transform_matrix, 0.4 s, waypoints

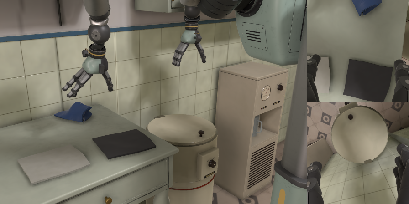R 624 20 1080, 0 0 -100, 0 100 0, 126, tips 0 -75 145, 23 74 147, 0 74 147, -23 74 147. L 481 510 1035, 26 10 -96, 24 -97 -4, 126, tips 0 76 145, 23 -102 130, 0 -74 147, -23 -102 130. Camera -634 701 1393, 87 -34 -34, -37 -93 0
right matrix: -1.000 -0.001 -0.002 0.624 -0.001 1.000 -0.002 0.020 0.002 -0.002 -1.000 1.080; gripper: 0.126; thumb: 0.000 -0.075 0.145; index: 0.023 0.074 0.147; middle: 0.000 0.074 0.147; ring: -0.023 0.074 0.147
left matrix: 0.934 0.242 0.263 0.481 0.222 -0.970 0.103 0.510 0.280 -0.038 -0.959 1.035; gripper: 0.126; thumb: 0.000 0.076 0.145; index: 0.023 -0.102 0.130; middle: 0.000 -0.074 0.147; ring: -0.023 -0.102 0.130

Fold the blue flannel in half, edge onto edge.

right matrix: -1.000 -0.001 -0.003 0.624 -0.001 1.000 -0.003 0.020 0.003 -0.003 -1.000 1.080
left matrix: 0.786 0.417 0.456 0.612 0.358 -0.909 0.215 0.552 0.504 -0.006 -0.864 0.994; index: 0.023 -0.103 0.129; ring: -0.023 -0.103 0.129
